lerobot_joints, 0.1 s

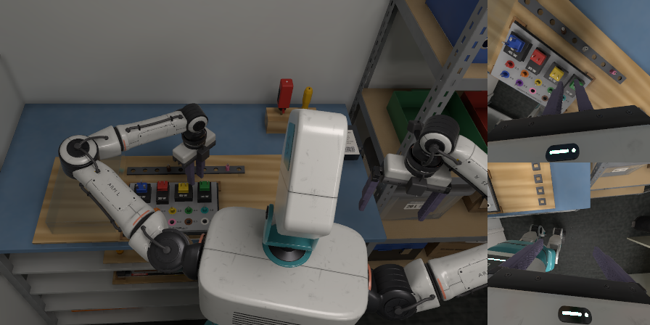R joints 153 57 -98 118 -36 112 -110, 240 -240 1213, 0 0 -100, 0 -100 0, 128. L joints 114 60 -111 114 102 -86 -70, 409 279 969, -1 0 -100, 85 -53 -1, 27. Torso joints 357. Base. Camera -352 70 2030, 62 5 -78, 16 -98 7
{"right_j1.pos": 153.4, "right_j2.pos": 57.3, "right_j3.pos": -97.6, "right_j4.pos": 118.5, "right_j5.pos": -36.0, "right_j6.pos": 111.9, "right_j7.pos": -110.0, "right_grip.pos": 100, "left_j1.pos": 114.5, "left_j2.pos": 59.8, "left_j3.pos": -110.8, "left_j4.pos": 113.9, "left_j5.pos": 101.6, "left_j6.pos": -86.3, "left_j7.pos": -70.4, "left_grip.pos": 21, "t1.pos": 356.9, "forward.pos": 0.0, "left.pos": 0.0, "turn_left.pos": 0.0}

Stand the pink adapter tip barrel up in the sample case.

{"right_j1.pos": 153.2, "right_j2.pos": 57.6, "right_j3.pos": -97.7, "right_j4.pos": 118.8, "right_j5.pos": -36.1, "right_j6.pos": 111.7, "right_j7.pos": -110.0, "right_grip.pos": 100, "left_j1.pos": 111.8, "left_j2.pos": 50.4, "left_j3.pos": -110.7, "left_j4.pos": 104.2, "left_j5.pos": 102.5, "left_j6.pos": -83.2, "left_j7.pos": -71.2, "left_grip.pos": 21, "t1.pos": 358.6, "forward.pos": -0.1, "left.pos": 0.0, "turn_left.pos": 0.0}
